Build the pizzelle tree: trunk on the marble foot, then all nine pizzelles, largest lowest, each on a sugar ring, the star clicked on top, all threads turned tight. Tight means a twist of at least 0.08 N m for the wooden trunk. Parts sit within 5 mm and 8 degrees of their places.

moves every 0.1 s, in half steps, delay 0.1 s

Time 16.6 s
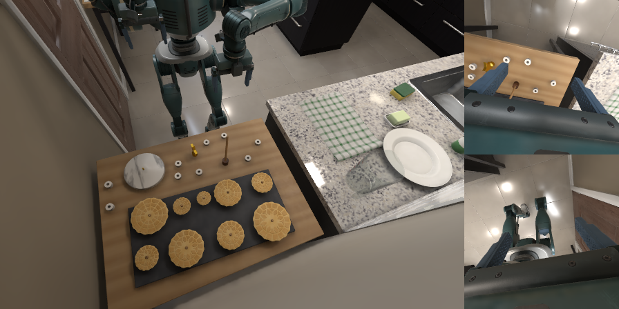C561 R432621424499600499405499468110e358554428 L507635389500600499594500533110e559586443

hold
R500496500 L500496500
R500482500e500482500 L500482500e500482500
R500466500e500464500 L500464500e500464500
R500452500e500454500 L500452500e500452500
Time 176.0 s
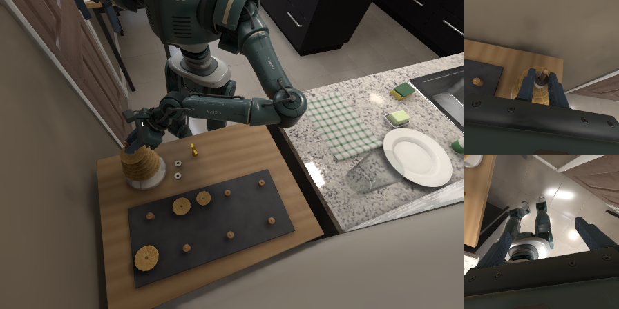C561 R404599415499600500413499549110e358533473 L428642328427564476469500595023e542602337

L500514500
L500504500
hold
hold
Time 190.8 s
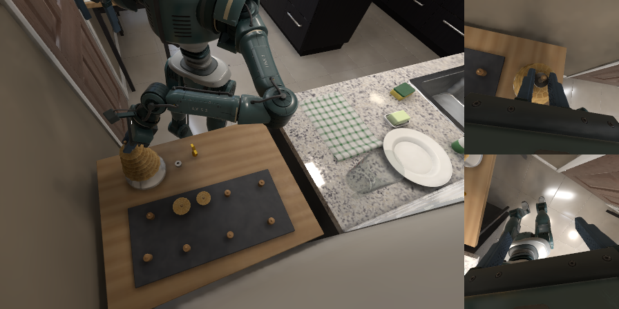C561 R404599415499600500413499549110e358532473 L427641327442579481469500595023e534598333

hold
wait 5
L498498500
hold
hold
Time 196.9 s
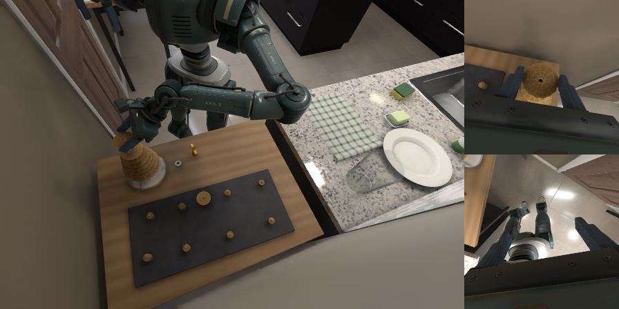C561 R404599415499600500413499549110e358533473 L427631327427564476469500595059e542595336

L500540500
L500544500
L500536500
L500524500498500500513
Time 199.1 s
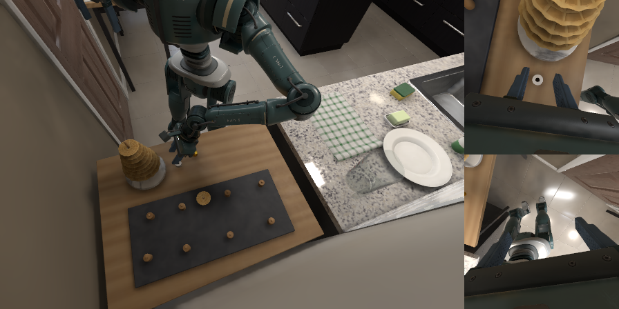C561 R404599415499600500413499549110e358533473 L456673336454587485469500595042e553603343

hold
L500500500500500500500
hold
L500502500
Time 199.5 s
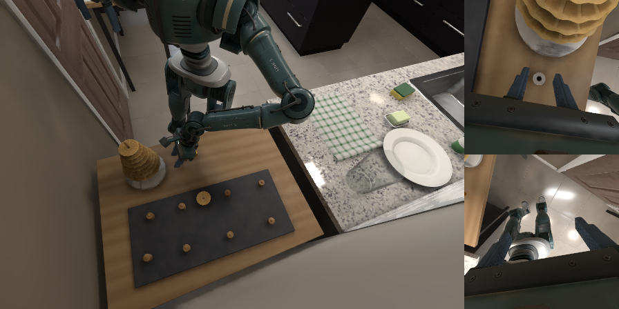C561 R404599415499600500413499549110e358533473 L456678336457589485469500595042e551605342

L504520500
L506538501
L504538500
L502524500500500500478
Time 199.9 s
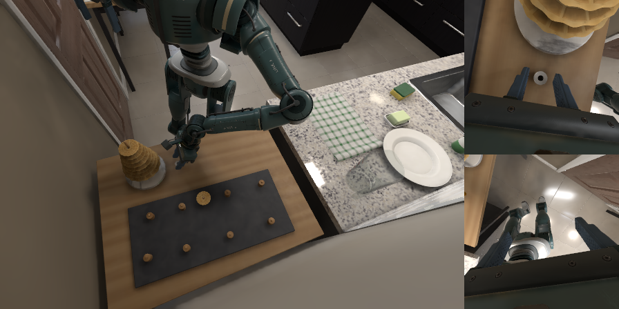C561 R404599415499600500413499549110e358533473 L457683336457589485469500595042e551607343

L500512500
hold
hold
hold
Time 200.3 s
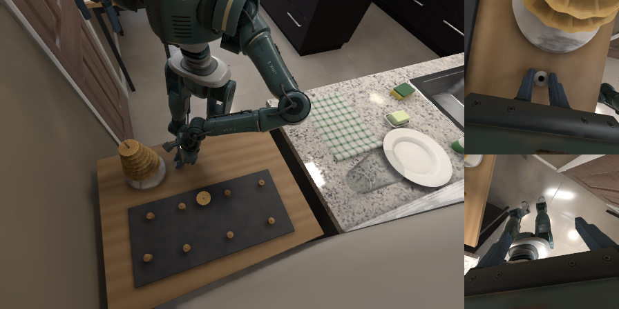C561 R404599415499600500413499549110e358532473 L457685336457589485469500595024e550608343

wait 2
L500470500
L498436500
L492406499
L484392496
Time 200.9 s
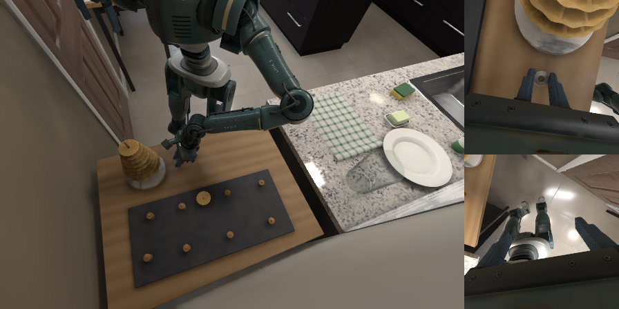C561 R404599415499600500413499549110e358532473 L457679336457589485468501595024e552606343

L476386494502500500500e495450485
L469388493
L457390490
L449394487
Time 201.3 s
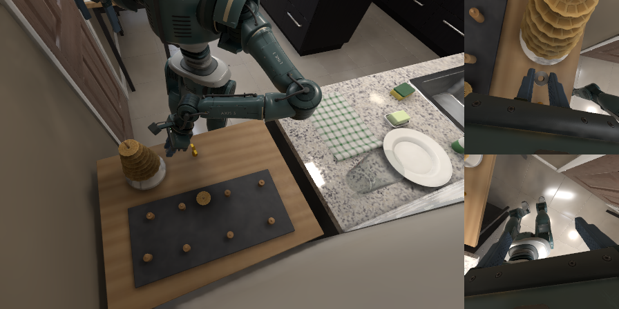C561 R404599415499600500413499549110e358532473 L453656335457589486468500595024e551596340

L441400484
L435406484
L439424484
L449446487500500502500
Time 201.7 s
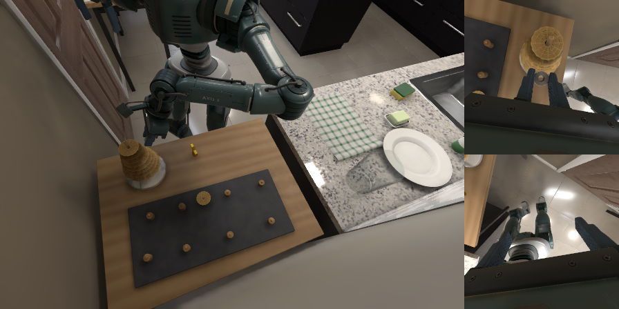C561 R404599415499600500413499549110e358532473 L441635332458589485468500595024e539589334

L471474491
hold
L500500500
hold
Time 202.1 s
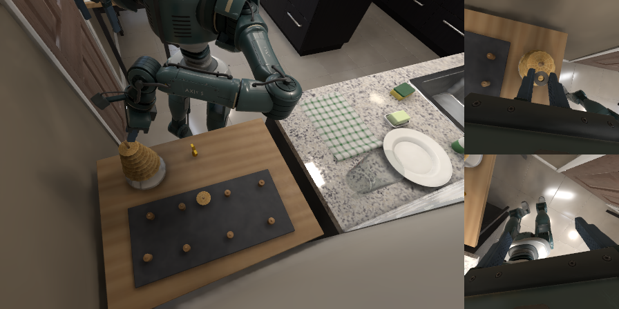C561 R404599415499600500413499549110e358532473 L434628330457589485468500595024e532587332

hold
hold
L500502500
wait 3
L483502492
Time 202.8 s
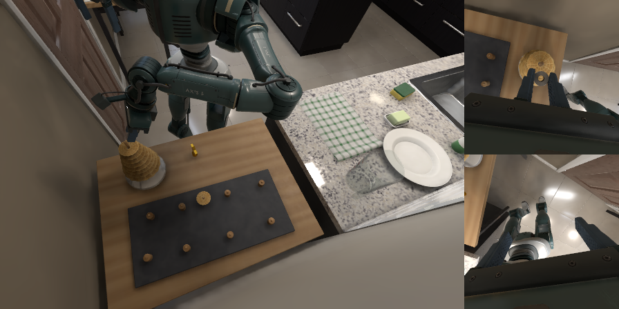C561 R404599415499600500413499549110e358532473 L434628330457589485468500595024e533587332

L467502487
L467504487
L479504492
L490514495
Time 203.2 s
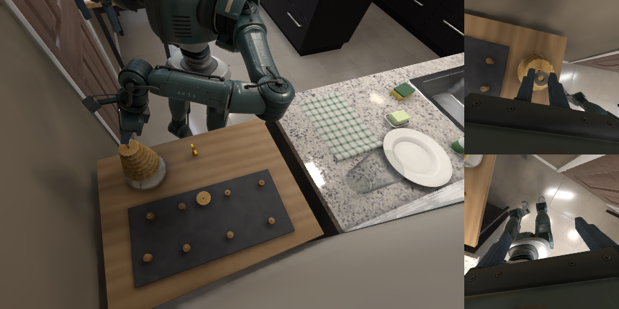C561 R404599415499600500413499549110e358532473 L429629328457589485469500595024e528587331

L496526498
L500536498
L500536500
L502532500e504504500
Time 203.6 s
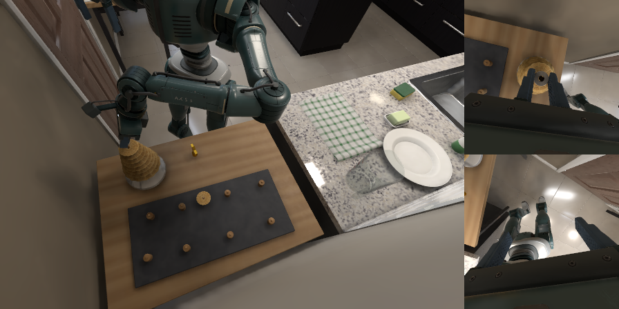C561 R404599415499600500413499549110e358532473 L428634327457589485469500595024e527589331

L500522500500500500510e502502500
hold
L500502500
hold
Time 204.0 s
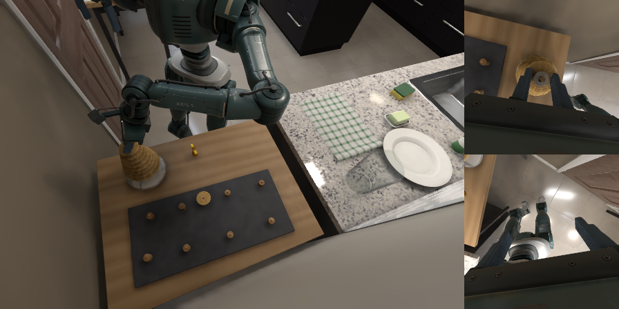C561 R404599415499600500413499549110e358532473 L428638327457589486468500595034e527590331

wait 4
L500498500
hold
hold
hold
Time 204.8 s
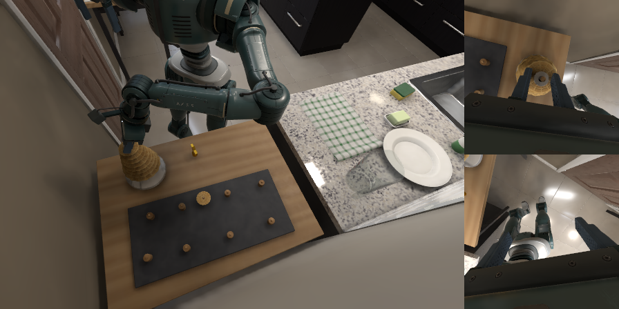C561 R404599415499600500413499549110e358532473 L428638327457589485468500595034e527590331

L525488508
L553480513500498500534
L579496495495488506500
L591524471491474511500
